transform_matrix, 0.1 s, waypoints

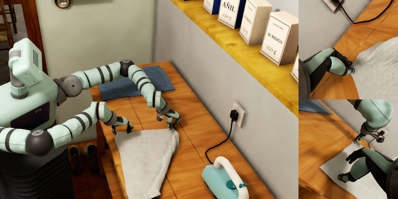R 400 284 913, -10 10 -99, 53 85 3, 46, tips 13 10 105, 18 68 105, 3 69 105. L 533 500 879, 0 -1 -100, -53 -85 1, 0, tips 12 -31 105, 19 -42 105, 1 -42 106. Camera 1198 -520 1924, -50 63 -59, 76 64 4
right matrix: -0.840 0.533 -0.103 0.400 0.524 0.846 0.101 0.284 0.141 0.031 -0.989 0.913; gripper: 0.046; thumb: 0.013 0.010 0.105; index: 0.018 0.068 0.105; middle: 0.003 0.069 0.105
left matrix: 0.846 -0.533 0.000 0.533 -0.533 -0.846 -0.008 0.500 0.004 0.007 -1.000 0.879; gripper: 0.000; thumb: 0.012 -0.031 0.105; index: 0.019 -0.042 0.105; middle: 0.001 -0.042 0.106

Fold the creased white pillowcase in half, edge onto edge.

right matrix: -0.840 0.532 -0.104 0.398 0.523 0.846 0.101 0.285 0.141 0.031 -0.989 0.912; thumb: 0.013 0.010 0.104; index: 0.018 0.069 0.105; middle: 0.003 0.067 0.105
left matrix: 0.845 -0.535 0.003 0.533 -0.535 -0.845 0.002 0.500 0.001 -0.004 -1.000 0.879; thumb: 0.015 -0.055 0.095; index: 0.016 -0.026 0.099; middle: 0.004 -0.034 0.101
